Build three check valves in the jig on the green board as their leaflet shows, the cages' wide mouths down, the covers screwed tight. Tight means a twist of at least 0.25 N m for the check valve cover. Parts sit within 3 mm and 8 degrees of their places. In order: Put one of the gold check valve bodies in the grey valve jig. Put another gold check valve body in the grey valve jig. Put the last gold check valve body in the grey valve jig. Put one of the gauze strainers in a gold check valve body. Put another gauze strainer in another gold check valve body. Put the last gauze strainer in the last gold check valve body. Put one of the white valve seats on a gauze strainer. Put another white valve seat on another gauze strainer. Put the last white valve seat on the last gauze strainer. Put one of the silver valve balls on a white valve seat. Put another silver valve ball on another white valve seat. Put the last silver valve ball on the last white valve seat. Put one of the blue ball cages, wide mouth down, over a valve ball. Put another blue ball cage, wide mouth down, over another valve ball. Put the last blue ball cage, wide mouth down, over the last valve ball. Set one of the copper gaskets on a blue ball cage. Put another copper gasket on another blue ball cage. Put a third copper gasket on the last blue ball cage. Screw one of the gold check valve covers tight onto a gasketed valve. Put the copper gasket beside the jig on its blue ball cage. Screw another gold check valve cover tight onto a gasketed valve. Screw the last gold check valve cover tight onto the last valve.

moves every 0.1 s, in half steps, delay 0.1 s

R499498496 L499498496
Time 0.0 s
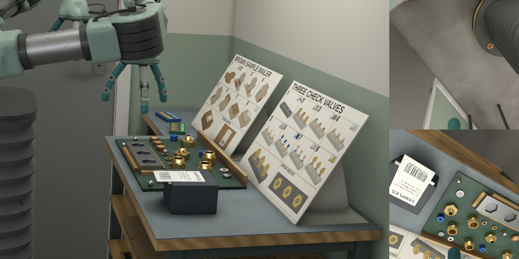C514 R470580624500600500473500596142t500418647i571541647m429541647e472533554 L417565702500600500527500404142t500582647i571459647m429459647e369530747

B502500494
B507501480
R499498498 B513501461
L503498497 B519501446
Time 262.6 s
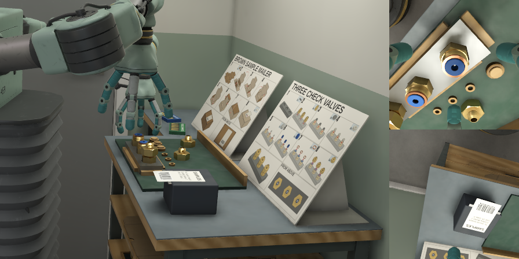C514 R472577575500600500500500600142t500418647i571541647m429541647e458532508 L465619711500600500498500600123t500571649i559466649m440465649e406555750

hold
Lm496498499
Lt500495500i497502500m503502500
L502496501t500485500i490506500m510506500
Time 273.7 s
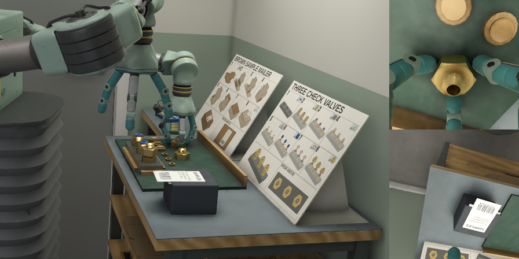C514 R472577575500600500500500600142t500418647i571541647m429541647e457532508 L495634733500600500406500535043t500530646i525486647m474485647e425566742

Lt500496500i496503500m504502500
Lt500496500i500501500m501500500
L498496499t500497499i495503498m505503498
Lt500490496i486508494m514508494
Lt500484493i478512489m521512489
L498490499t500484493i477513488m522513489
L498482499m521512489
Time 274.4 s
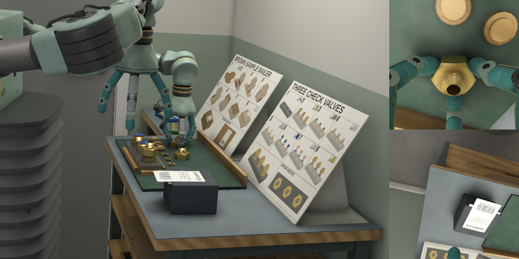C514 R472577576500600500500500600142t500418647i571541647m429541647e457532508 L495634733500600500406500535035t500525646i523487646m478487646e425565742

L495466495
L489448491500502500500
L471432477500506500500
L447416459500510500500
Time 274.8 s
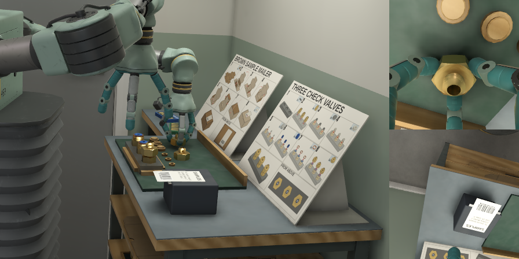C514 R472577576500600500500500600142t500418647i571541647m429541647e457532508 L494629732500600500407500535035t500525646i522487646m478488646e423563743

L419414440500514500500
L398420427502516499500
L388436422500518500500
L385454418501520502500
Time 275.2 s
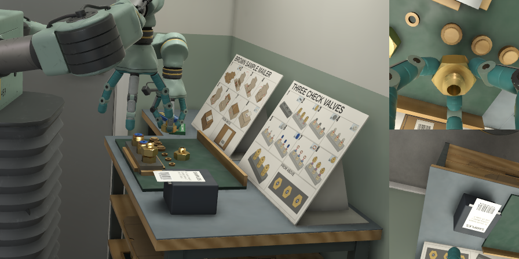C514 R472577575500600500500500600142t500418647i571541647m429541647e457532508 L482617724501600500409500542035t500525646i522487646m478488646e414558748

L398474425501518502500
L419496440501516502500
L445512460
L469520478
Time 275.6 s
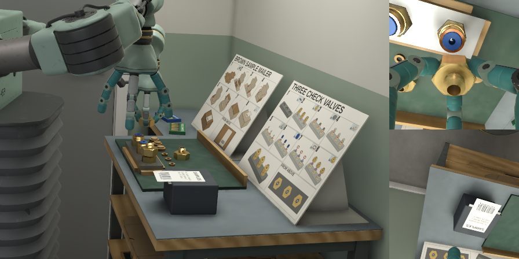C514 R472577575500600500500500600142t500418647i571541647m429541647e457532508 L467614713500600501414500550035t500525646i522487646m478488646e407557750

L485518490498502501500
hold
hold
hold
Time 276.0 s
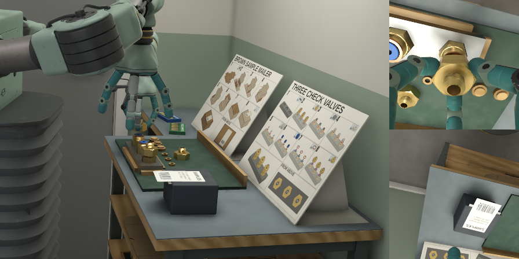C514 R472577576500600500500500600142t500418647i571541647m429541647e457532508 L465617711500600500414500552035t500525646i522487646m478488646e406558750

hold
L499498496
L499500498
L499504498
L499506498
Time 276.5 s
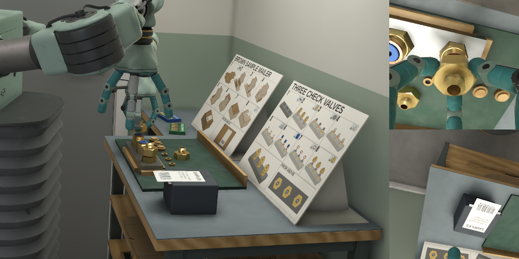C514 R472577576500600500500500600142t500418647i571541647m429541647e457532508 L465617711500600500414500552035t500525646i522487646m478488646e406558750

L499508496
L497508497
L498508499
L498508499
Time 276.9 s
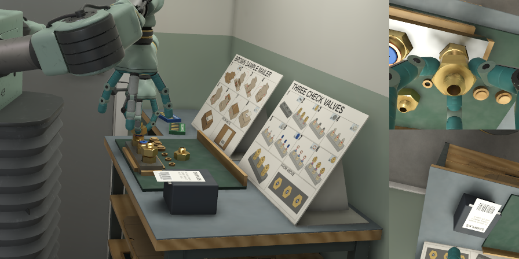C514 R472577576500600500500500600142t500418647i571541647m429541647e457532508 L465619711500600500414500552035t500525646i522487646m478488646e406559750

L498508499
L498510499
L498508499
hold
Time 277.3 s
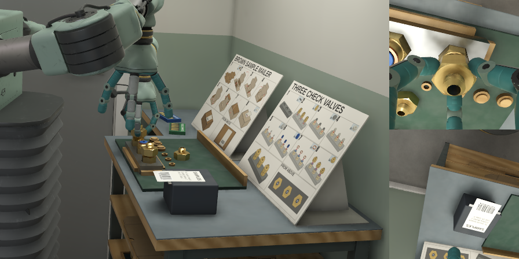C514 R472577576500600500500500600142t500418647i571541647m429541647e457532508 L465621711500600500414500552035t500525646i522487646m478488646e406559750

L499500498
hold
hold
L499498498500548500500t500485494i480510490m520510491e508494498
L498498499500594500500t500486494m519509491
